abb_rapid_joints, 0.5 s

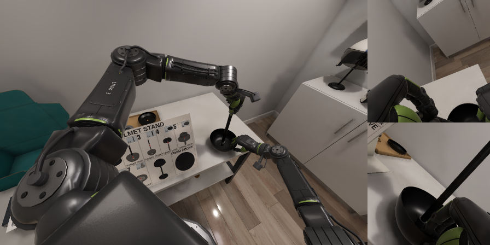R joints 48 4 -50 45 93 -47 -72, 571 68 51, 9 35 -93, 25 90 37, 0, tips 14 38 124, 22 51 124, 6 53 126, -10 43 56, -22 41 51. L joints 102 38 -106 94 69 -55 54, 584 142 268, 0 0 -100, -98 20 0, 4, tips 18 -37 123, 23 -54 123, 6 -59 124, -10 -43 56, -22 -42 51. Torso joints 466. Base. Head 37 46. Camera 88 50 675, 55 41 -73, 60 -80 0
T_ROB_R: MoveAbsJ [47.5,4.5,-49.6,45.3,92.5,-47.2,-72.0], vmax, fine, tool0;
T_ROB_R: g_MoveTo 0.0;
T_ROB_R: Set_thumb [13.9,38.3,124.1];
T_ROB_R: Set_index [22.5,50.8,124.1];
T_ROB_R: Set_middle [5.7,52.6,125.9];
T_ROB_R: Set_ring [-10.3,42.8,56.2];
T_ROB_R: Set_little [-21.9,41.4,51.1];
T_ROB_L: MoveAbsJ [101.6,38.0,-106.3,94.4,68.8,-55.4,54.2], vmax, fine, tool0;
T_ROB_L: g_MoveTo 4.4;
T_ROB_L: Set_thumb [18.2,-37.3,123.3];
T_ROB_L: Set_index [22.6,-54.0,123.2];
T_ROB_L: Set_middle [6.1,-59.4,124.4];
T_ROB_L: Set_ring [-10.3,-43.2,55.6];
T_ROB_L: Set_little [-21.7,-41.5,51.0];
Set_torso [465.5];
Set_base [0.0,0.0,0.0];
Set_head [36.9,46.4];

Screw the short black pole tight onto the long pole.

T_ROB_R: MoveAbsJ [47.5,4.3,-49.5,44.8,92.7,-47.2,-72.5], vmax, fine, tool0;
T_ROB_R: g_MoveTo 0.5;
T_ROB_R: Set_thumb [15.9,48.4,120.9];
T_ROB_R: Set_index [20.9,42.8,120.5];
T_ROB_R: Set_middle [5.5,48.0,123.7];
T_ROB_R: Set_ring [-10.6,42.3,55.7];
T_ROB_R: Set_little [-21.5,41.3,51.0];
T_ROB_L: MoveAbsJ [92.2,40.1,-93.7,80.0,103.1,-52.3,-18.8], vmax, fine, tool0;
T_ROB_L: g_MoveTo 0.0;
T_ROB_L: Set_thumb [12.1,-53.1,116.9];
T_ROB_L: Set_index [21.7,-49.4,121.5];
T_ROB_L: Set_middle [5.8,-49.0,119.6];
T_ROB_L: Set_ring [-10.6,-43.5,55.3];
T_ROB_L: Set_little [-21.3,-41.5,51.1];
Set_torso [466.6];
